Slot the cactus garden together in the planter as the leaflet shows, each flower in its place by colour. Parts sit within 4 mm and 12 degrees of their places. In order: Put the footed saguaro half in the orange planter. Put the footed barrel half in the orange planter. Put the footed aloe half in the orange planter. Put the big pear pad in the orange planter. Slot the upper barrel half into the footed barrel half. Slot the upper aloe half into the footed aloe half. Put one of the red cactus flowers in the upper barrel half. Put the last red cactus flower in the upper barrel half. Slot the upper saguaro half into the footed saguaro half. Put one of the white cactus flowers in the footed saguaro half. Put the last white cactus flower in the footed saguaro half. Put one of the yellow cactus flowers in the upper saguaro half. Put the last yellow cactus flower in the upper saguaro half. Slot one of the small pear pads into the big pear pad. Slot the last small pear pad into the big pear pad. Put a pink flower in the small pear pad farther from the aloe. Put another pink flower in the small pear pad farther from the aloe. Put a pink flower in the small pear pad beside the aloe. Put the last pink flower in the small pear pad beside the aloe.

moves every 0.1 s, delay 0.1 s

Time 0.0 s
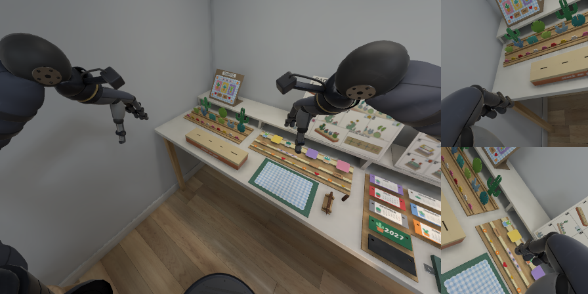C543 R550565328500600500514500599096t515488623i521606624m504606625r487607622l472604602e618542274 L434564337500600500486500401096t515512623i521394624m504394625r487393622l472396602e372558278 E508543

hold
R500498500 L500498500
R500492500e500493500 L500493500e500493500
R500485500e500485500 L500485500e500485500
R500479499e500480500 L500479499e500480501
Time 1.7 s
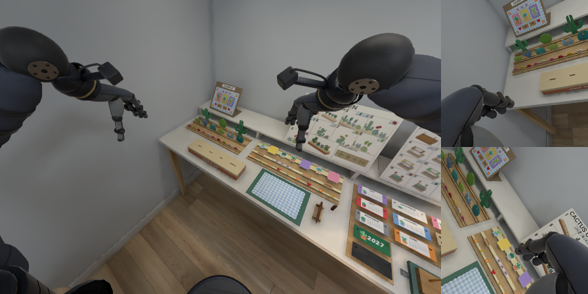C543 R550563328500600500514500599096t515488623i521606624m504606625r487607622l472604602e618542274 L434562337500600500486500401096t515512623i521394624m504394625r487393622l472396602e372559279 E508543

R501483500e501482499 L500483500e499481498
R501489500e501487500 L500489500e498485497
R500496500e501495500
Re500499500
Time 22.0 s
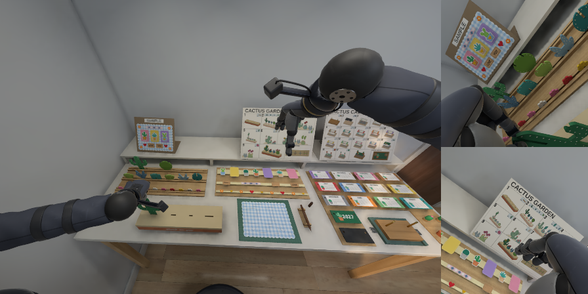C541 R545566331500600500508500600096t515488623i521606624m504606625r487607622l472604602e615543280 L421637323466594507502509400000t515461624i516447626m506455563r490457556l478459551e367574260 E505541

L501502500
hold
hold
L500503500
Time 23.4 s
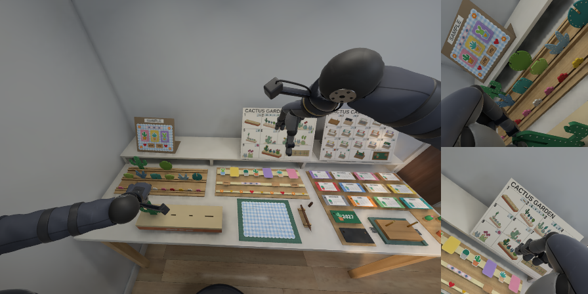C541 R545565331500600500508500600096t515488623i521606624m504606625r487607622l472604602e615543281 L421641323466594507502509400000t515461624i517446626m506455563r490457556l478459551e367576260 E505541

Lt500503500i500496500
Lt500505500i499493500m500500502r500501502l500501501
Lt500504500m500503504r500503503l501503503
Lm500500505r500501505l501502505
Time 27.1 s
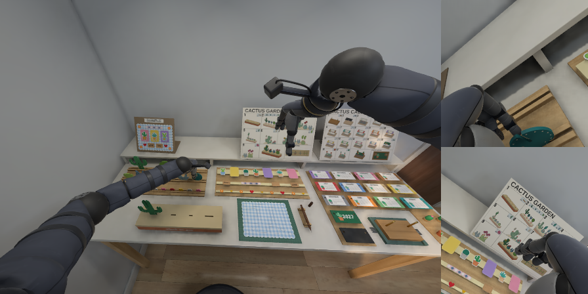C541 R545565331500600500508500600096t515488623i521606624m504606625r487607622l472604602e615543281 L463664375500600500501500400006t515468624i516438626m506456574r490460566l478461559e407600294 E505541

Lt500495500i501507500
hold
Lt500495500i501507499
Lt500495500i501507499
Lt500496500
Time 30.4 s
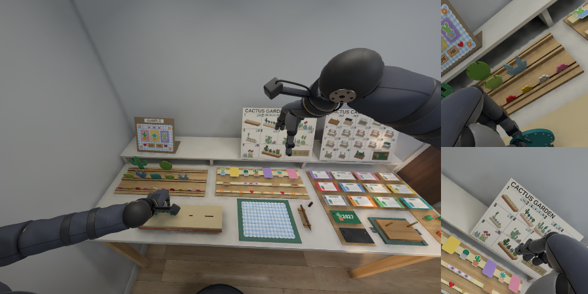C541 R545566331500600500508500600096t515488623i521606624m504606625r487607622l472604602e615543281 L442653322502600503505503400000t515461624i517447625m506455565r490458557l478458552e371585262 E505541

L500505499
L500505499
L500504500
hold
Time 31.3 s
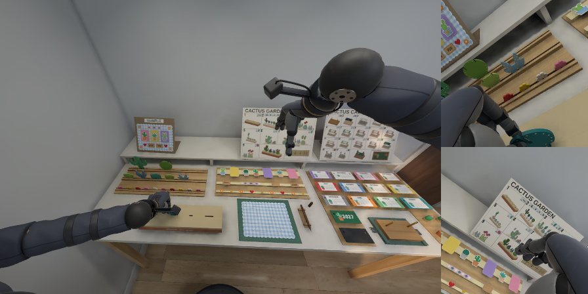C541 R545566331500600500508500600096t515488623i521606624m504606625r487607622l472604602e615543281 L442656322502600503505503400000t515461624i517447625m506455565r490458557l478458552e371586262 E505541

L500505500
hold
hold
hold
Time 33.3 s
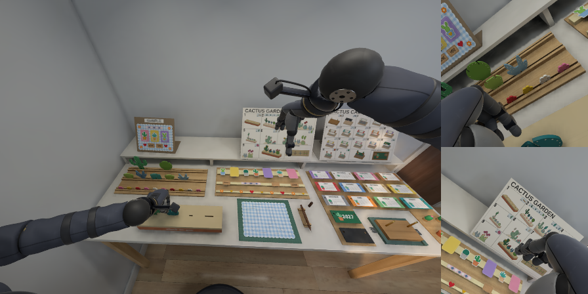C541 R545565331500600500508500600096t515488623i521606624m504606625r487607622l472604602e615543281 L441652324502600503505503400005t515468625i516438626m507457573r490460565l479461559e371584262 E505541

L478491542500501500500
L475494543500501500500
L472496542
L471497540500501501500
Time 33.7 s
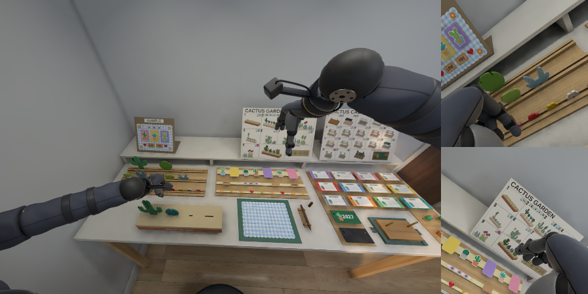C541 R545566331500600500508500600096t515488623i521606624m504606625r487607622l472604602e615543280 L433647340502600502504502400006t515468625i516438626m507456574r490460565l479461559e371581265 E505541

L469497538500501501500
L466498536
L463500533500501500500e502494508
L461501531
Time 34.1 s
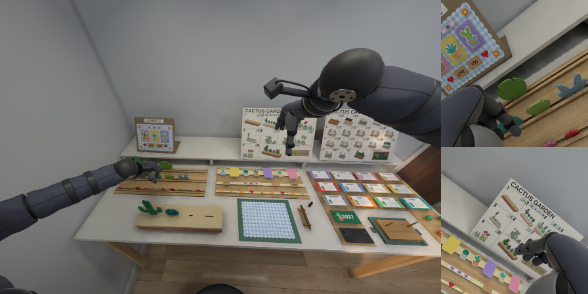C541 R545566331500600500508500600096t515488623i521606624m504606625r487607622l472604602e615543281 L419646357501600501503501400006t515468625i516438626m507456574r490460565l479461559e372580268 E505541

L459501529500500501500
L458502526500500501500
L457503523
L456505521500501501500
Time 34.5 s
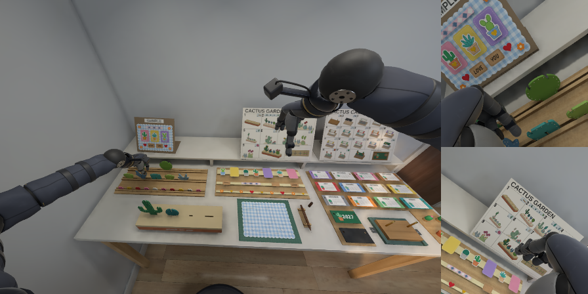C541 R545566331500600500508500600096t515488623i521606624m504606625r487607622l472604602e616543281 L401647370501600500502500400006t515468625i516438626m507456574r490460565l479461559e373579272 E505541

L458507518
L465510514
L476513509
L490515504
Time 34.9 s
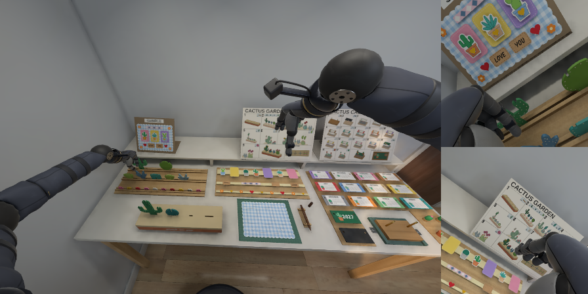C541 R545566331500600500508500600096t515488623i521606624m504606625r487607622l472604602e616543280 L384650377500600500501500400006t515468625i516438626m507456574r490460565l479461559e377580277 E505541

L498512500
hold
hold
hold
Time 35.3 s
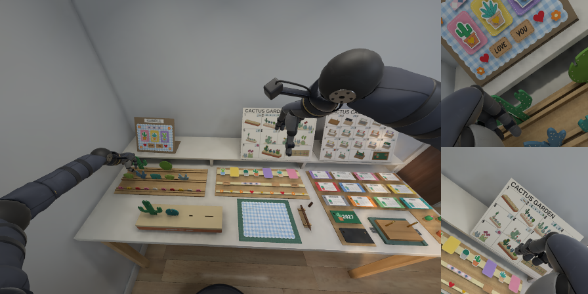C541 R545566331500600500508500600096t515488623i521606624m504606625r487607622l472604602e615543280 L381655378500600500501500400006t515468625i516438626m507456574r490460565l479461559e378583278 E505541

hold
L500510501
L500519501500501500500
L501521500
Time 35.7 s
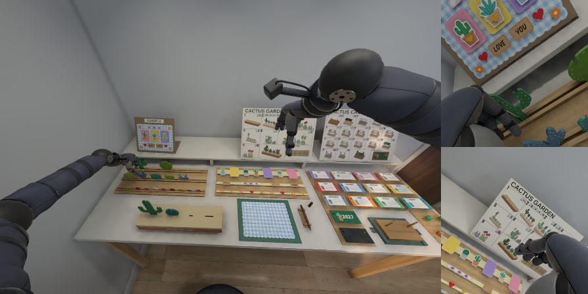C541 R545566331500600500508500600096t515488623i521606624m504606625r487607622l472604602e615543281 L381658379500600500501500400006t515468625i516438626m507456574r490460565l479461559e379583279 E505541

L500516500
L500508500
hold
hold
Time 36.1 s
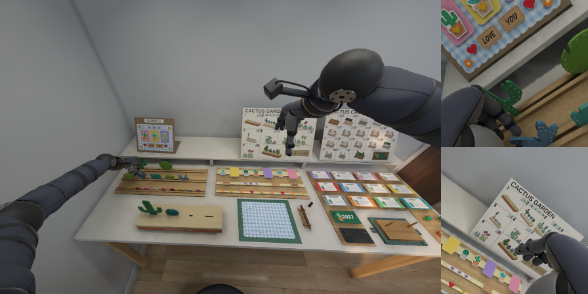C541 R545566331500600500508500600096t515488623i521606624m504606625r487607622l472604602e616543280 L381663379500600500501500400006t515468625i516438626m507456574r490460565l479461559e382587280 E505541

hold
Lt500495500i500505500
Li500506500
L500500500t500495500
Lt500495500i501506500
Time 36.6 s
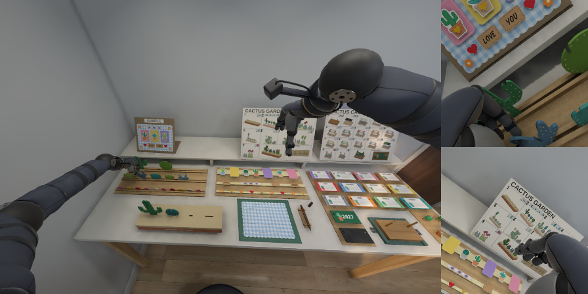C541 R545566331500600500508500600096t515488623i521606624m504606625r487607622l472604602e615543280 L381663379500600500501500400001t515465625i516442626m507456574r490460565l479461559e382587280 E505541

Lt500495500i501506500
Lt500495500
Lt501497499i501505498
Lt501492497i501508497m500500498r500500498l500500498
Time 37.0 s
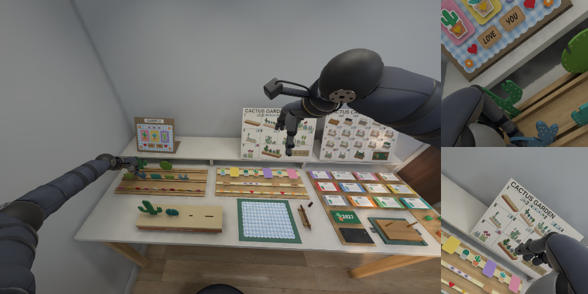C541 R545566331500600500508500600096t515488623i521606624m504606625r487607622l472604602e615543281 L381663379500600500501500400000t515462625i516446626m507456574r490460565l479461559e382587280 E505541

L500499500t501491496m500500497r500500497l501500497
L500494500i501505498m500500497
L502486499m500500497r500500497l501499497e493490497
L510481492t501490497m500500497r500500497e486485491
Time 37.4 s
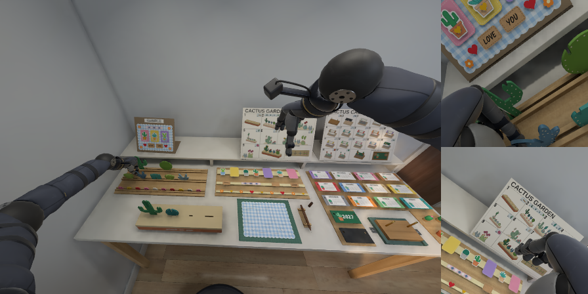C541 R545566331500600500508500600096t515488623i521606624m504606625r487607622l472604602e616543280 L381662379500600500501500400000t515463625i517449625m507456572r491460563l479461557e381586280 E505541

L520480484
L531482476i500504498m500500497r500500497l500500498
L540485471500499499500
L544489469501499499500t502490497i500503498m500500497r499499498l500500498
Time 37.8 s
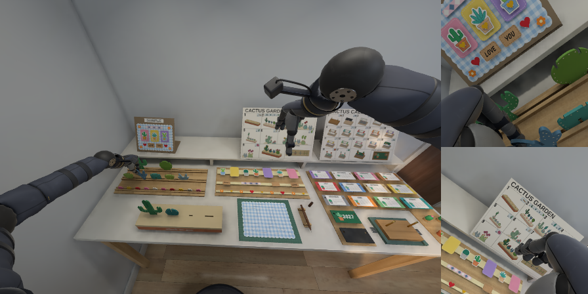C541 R545565331500600500508500600096t515488623i521606624m504606625r487607622l472604602e615543281 L389654373500600500501500400000t515463625i517449625m507456568r491460560l479460555e375580274 E505541

L544490468
L544491468500499500500
L544492468501499499500m500499498r500499499l500499499
L544494468501499499500
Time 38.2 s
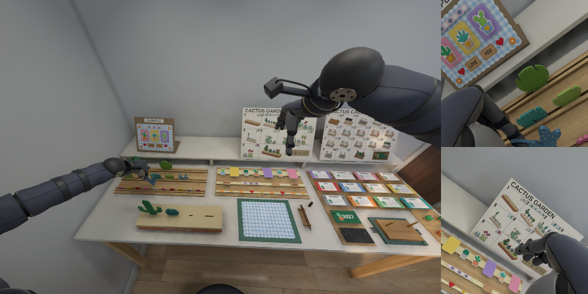C541 R545565331500600500508500600096t515488623i521606624m504606625r487607622l472604602e615543281 L408649359500600502502502400000t515463625i517449625m507456566r490459558l479460553e370577266 E505541

L544494468
L544494468500500500500
L544495468501499500500
L544497468e508513507
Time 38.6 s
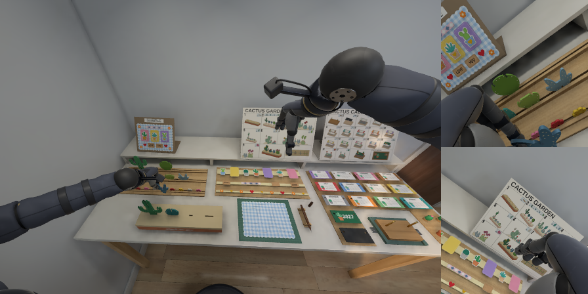C541 R545565331500600500508500600096t515488623i521606624m504606625r487607622l472604602e615543281 L427646345500600504503504400000t515463625i517449625m507455564r490458557l478459552e370579265 E505541

L544497468e511515511
L545498468500500500500e514520512
L544500468501499500500e518525513
L539503472
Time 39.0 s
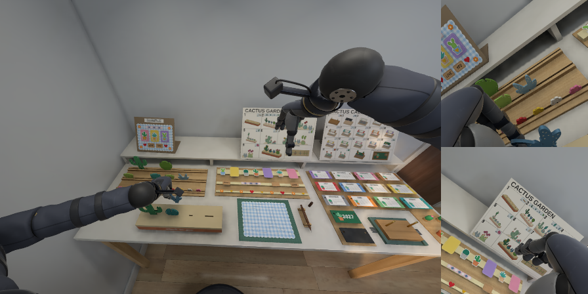C541 R545565331500600500508500600096t515488623i521606624m504606625r487607622l472604602e615543281 L446645331500600505505505400000t515463625i517449625m507455564r490458557l478459552e375587268 E505541

L531506478
L519510486
L508512494
L502508498
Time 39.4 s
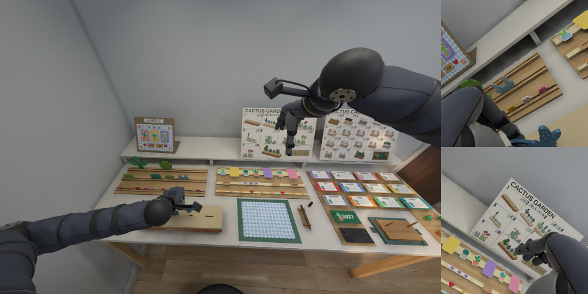C541 R545565331500600500508500600096t515488623i521606624m504606625r487607622l472604602e615543281 L459647321500600506505506400000t515463625i517449625m507455564r490458557l478459552e382596272 E505541

L500503499
hold
hold
L500503503497498499500
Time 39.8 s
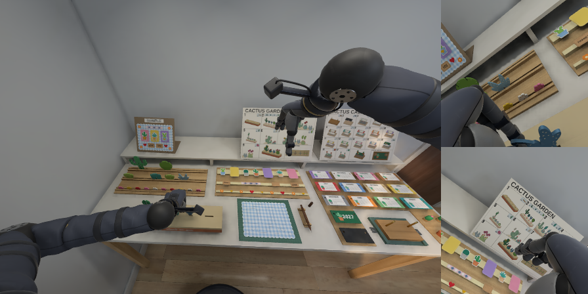C541 R545565331500600500508500600096t515488623i521606624m504606625r487607622l472604602e615543281 L460650321500600506505506400000t515463625i517449625m507455564r490458557l478459552e383598272 E505541

L500506505494496498500
L500506504
L500505501
L500505499
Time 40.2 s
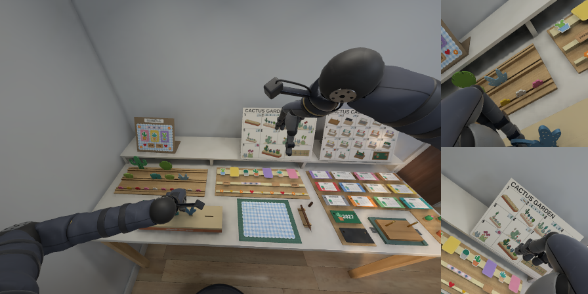C541 R545565331500600500508500600096t515488623i521606624m504606625r487607622l472604602e615543280 L460652322502600500509500400000t515463625i517449625m507455564r490458557l478459552e384598273 E505541

L500506499
hold
hold
hold
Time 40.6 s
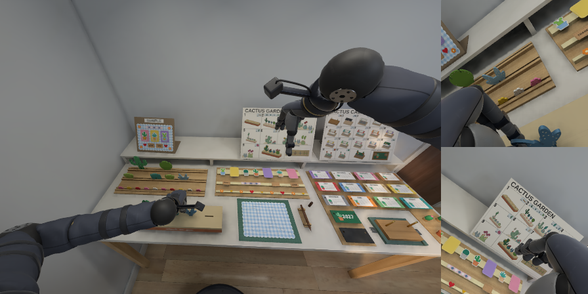C541 R545565331500600500508500600096t515488623i521606624m504606625r487607622l472604602e615543281 L460654322502600500509500400000t515463625i517449625m507455564r490458557l478459552e384599272 E505541

L500504500
L499507500
L499507499
L500505499
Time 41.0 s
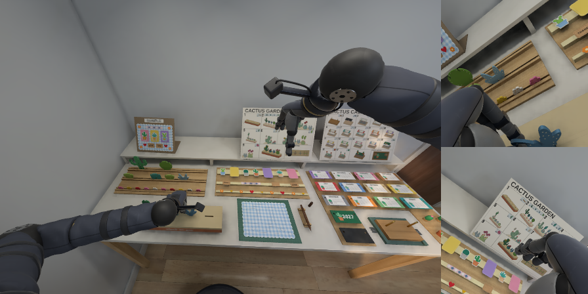C541 R545565331500600500508500600096t515488623i521606624m504606625r487607622l472604602e615543281 L460655322502600500509500400000t515463625i517449625m507455564r490458557l478459552e384599272 E505541

hold
hold
hold
Lt501495499i500501500
Lt500499500i500499500
